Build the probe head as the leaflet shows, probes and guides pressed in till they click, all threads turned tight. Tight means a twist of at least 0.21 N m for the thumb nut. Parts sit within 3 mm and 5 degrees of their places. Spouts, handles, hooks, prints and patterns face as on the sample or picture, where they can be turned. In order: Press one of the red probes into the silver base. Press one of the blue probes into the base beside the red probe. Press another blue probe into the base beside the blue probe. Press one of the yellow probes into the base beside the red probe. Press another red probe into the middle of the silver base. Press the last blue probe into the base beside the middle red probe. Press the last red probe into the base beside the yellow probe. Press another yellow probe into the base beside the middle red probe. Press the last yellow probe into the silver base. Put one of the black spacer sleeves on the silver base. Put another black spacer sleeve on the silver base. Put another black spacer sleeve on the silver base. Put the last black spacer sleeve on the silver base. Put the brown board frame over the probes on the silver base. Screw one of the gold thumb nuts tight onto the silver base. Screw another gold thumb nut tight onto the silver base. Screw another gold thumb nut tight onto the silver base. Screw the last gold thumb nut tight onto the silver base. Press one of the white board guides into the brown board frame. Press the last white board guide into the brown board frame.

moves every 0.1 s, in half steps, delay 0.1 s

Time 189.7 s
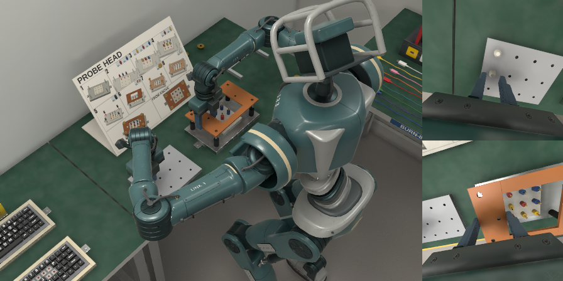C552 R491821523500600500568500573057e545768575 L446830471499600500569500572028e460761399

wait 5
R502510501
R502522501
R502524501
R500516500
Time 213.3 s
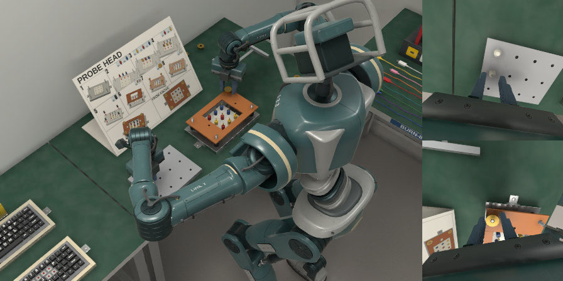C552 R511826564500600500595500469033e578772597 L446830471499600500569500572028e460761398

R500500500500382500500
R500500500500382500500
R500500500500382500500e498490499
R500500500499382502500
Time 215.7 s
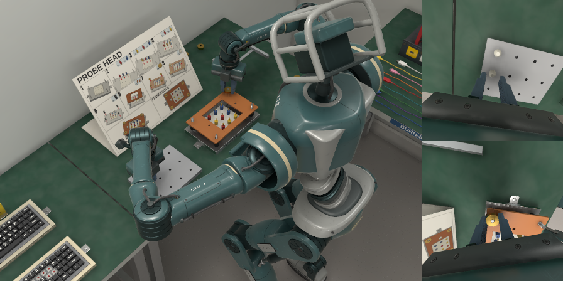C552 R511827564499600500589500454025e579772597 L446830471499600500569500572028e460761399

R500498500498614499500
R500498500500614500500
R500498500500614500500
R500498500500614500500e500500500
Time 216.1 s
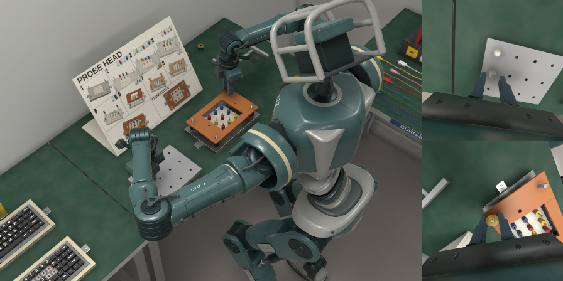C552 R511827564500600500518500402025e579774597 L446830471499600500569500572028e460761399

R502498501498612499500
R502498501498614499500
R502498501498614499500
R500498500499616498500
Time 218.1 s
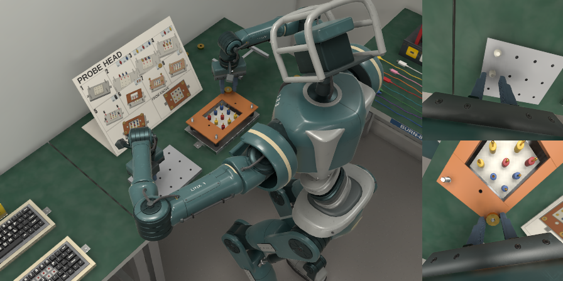C552 R511826564500600500405500468033e579776597 L446830471499600500569500572028e460761399

R501500498499382502500
R500500500499382502500
R499500502500384500500
R500500500502382501500e501486502
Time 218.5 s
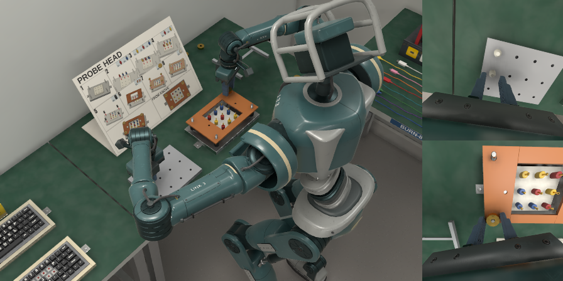C552 R511826564500600500460500408033e579775597 L446830471499600500569500572028e460761399

R500500500499382502500
R500498500499384502500
R500500500500382500500
R500500500502382501500
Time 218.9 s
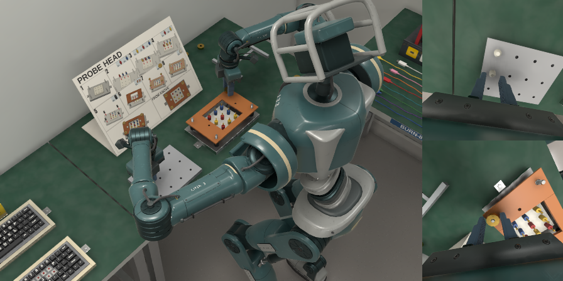C552 R511826564500600500541500409033e579773597 L446830471499600500569500572028e460761399

R500500500500382500500
R500500500500382500500
R500500500500384500500
R500500500500382500500
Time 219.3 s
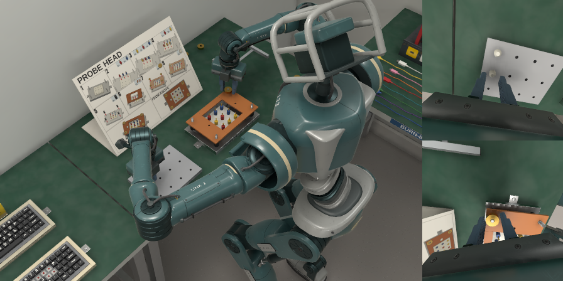C552 R511826564500600500595500470033e579772597 L446830471499600500569500572028e460761399

R500500500499382502500
R500500500499384502500e498490499
R500500500500382500500
R498500499502382501500
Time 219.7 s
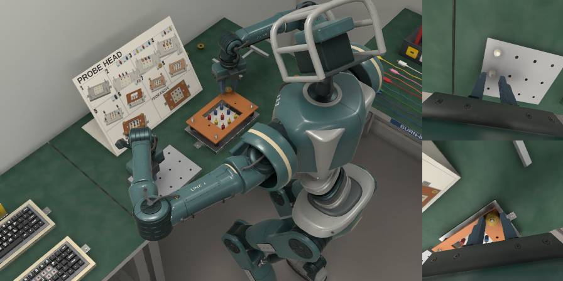C552 R511826564500600500586500551033e579771598 L446830471499600500569500572028e460761399

R500500500500384500500
R500500500500384500500
R500500500500392500467
R500500500500432500500
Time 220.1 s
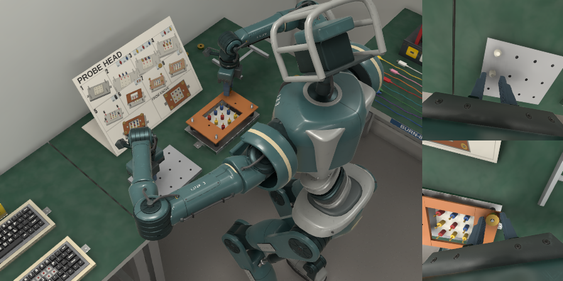C552 R511826564500600500521500598033e578770597 L446830471499600500569500572028e460760399

R500500500500480500500
R500500500500522500500
R500500500500550500500
R500500500500576500500
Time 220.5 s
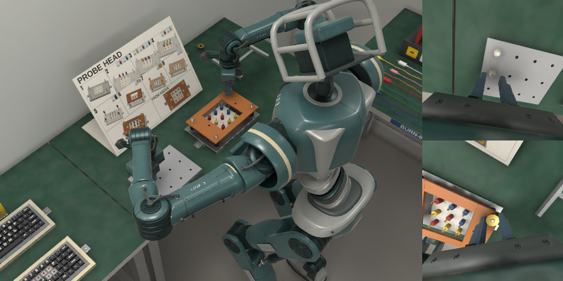C552 R511826564500600500512500599027e578770597 L446830471499600500569500572028e460760399

R500500500500594500500
R500500500500602500500
R500500500500602500500e500500500
R500500500500604500500
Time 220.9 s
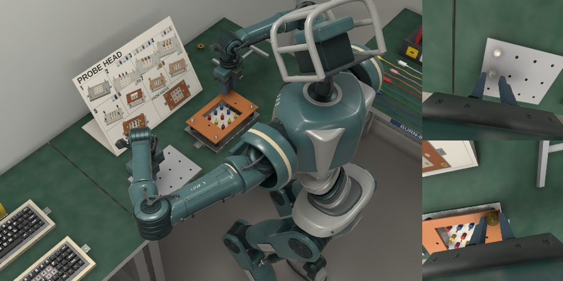C552 R511826564500600500570500571027e578771597 L446830471499600500569500572028e460760399

R500500500500606500500
R500500500498606499500
R500500500498606499500
R500500500500606500500
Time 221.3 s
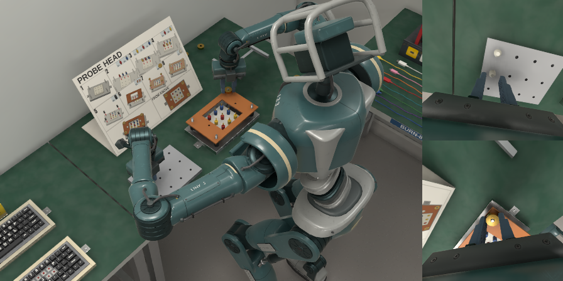C552 R511827564500600500600500504027e579771597 L446830471499600500569500572028e460760399

R500500500501604498500
R500498500501604498500
R500498500498604499500e498498499
R500498500498606499500
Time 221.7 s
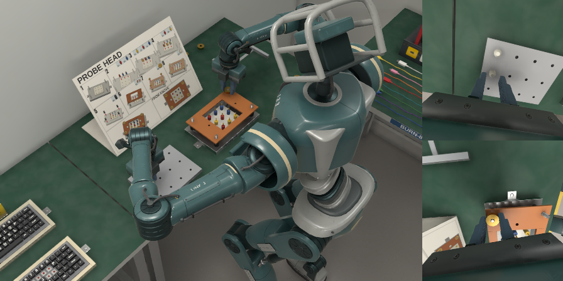C552 R511827564500600500576500435027e578773597 L446830471499600500569500572028e460760399

R500498500498604499500
R502498501499604498500
R500498500498598499500
R500498500500564500500
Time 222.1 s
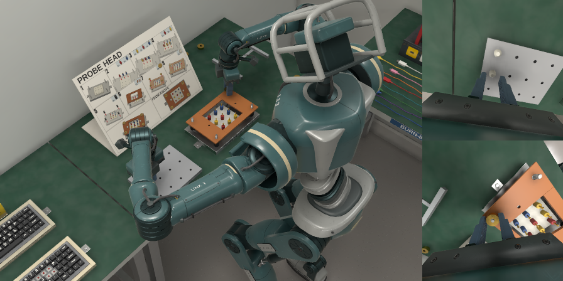C552 R511827564500600500513500401027e579773597 L446830471499600500569500572028e460761399

R500498500500528500500
hold
hold
hold
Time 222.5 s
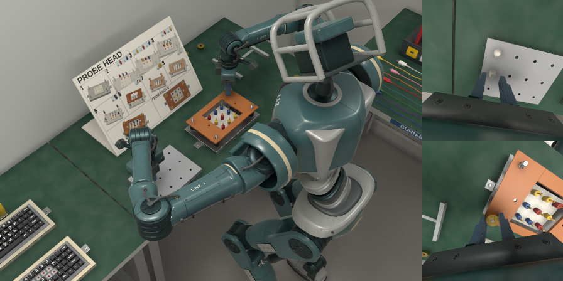C552 R511827564500600500493500400027e579773597 L446830471499600500569500572028e460761399

hold
hold
R500498500500500500500
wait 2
R500498500500534500500
R500498500500560500500
R500498500500550500500
hold
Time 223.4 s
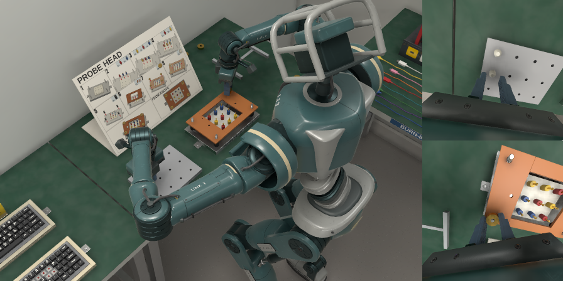C552 R511826564500600500468500405026e579774597 L446830471499600500569500572028e460761399

hold
hold
R500498500500532500500
R500498500500566500500
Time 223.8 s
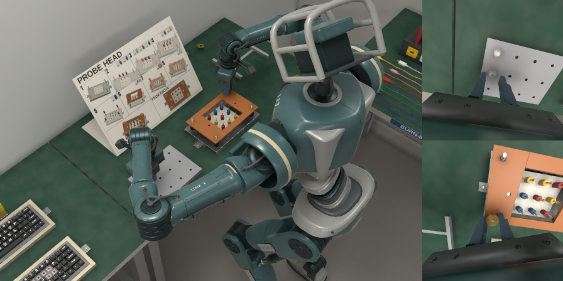C552 R511826564500600500462500407025e579774597 L446830471499600500569500572028e460761399

R500498500500582500500
R500498500498578499500
R500498500498554499500
hold
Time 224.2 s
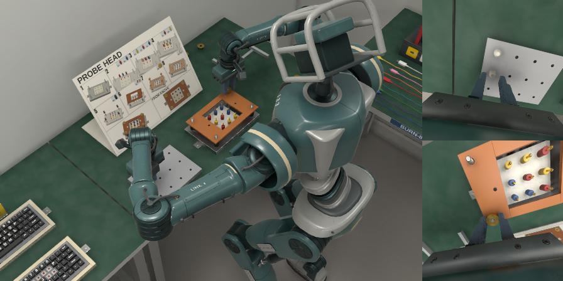C552 R511826564500600500422500438027e578775597 L446830471499600500569500572028e460761399

hold
hold
R500500500500504500510
hold
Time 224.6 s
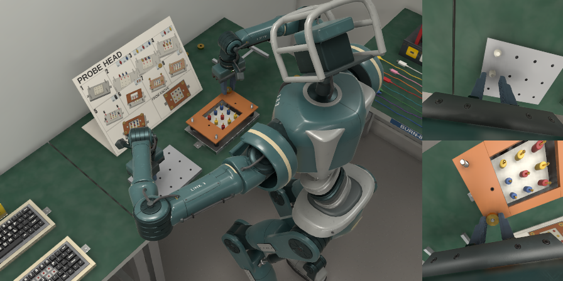C552 R511826564500600500419500441027e579775597 L446830471499600500569500572028e460761399

hold
hold
R500492500 L500494500
R500478500 L500484500
R500468500
